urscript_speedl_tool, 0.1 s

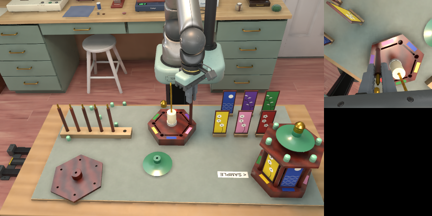R 76 648 755, 1 100 -1, -74 0 -67, 11. Camera 820, -3 67 74, 100 4 0

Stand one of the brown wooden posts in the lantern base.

speedl(in_tool([-0.003, 0.006, 0.046, 0.00, 0.00, 0.00]), a=5)
rq_move(255)
